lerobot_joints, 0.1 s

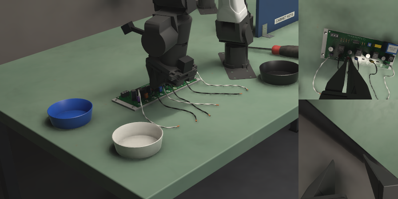R joints 12 4 99 77 91 9, 301 -244 127, 0 -2 -100, -6 100 -2, 75. L joints -55 11 116 57 76 76, 286 476 38, 16 -20 -97, -75 -66 1, 7. Camera 297 1539 503, 0 -90 -43, -100 3 -7
{"right_j1.pos": 12.4, "right_j2.pos": 4.4, "right_j3.pos": 98.7, "right_j4.pos": 77.2, "right_j5.pos": 91.2, "right_j6.pos": 9.1, "right_grip.pos": 100, "left_j1.pos": -54.7, "left_j2.pos": 10.7, "left_j3.pos": 116.1, "left_j4.pos": 57.2, "left_j5.pos": 75.8, "left_j6.pos": 76.1, "left_grip.pos": 10}

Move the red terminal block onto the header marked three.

{"right_j1.pos": 12.4, "right_j2.pos": 4.4, "right_j3.pos": 98.7, "right_j4.pos": 77.2, "right_j5.pos": 91.2, "right_j6.pos": 9.1, "right_grip.pos": 100, "left_j1.pos": -54.7, "left_j2.pos": 10.7, "left_j3.pos": 116.3, "left_j4.pos": 56.8, "left_j5.pos": 75.8, "left_j6.pos": 76.0, "left_grip.pos": 0}
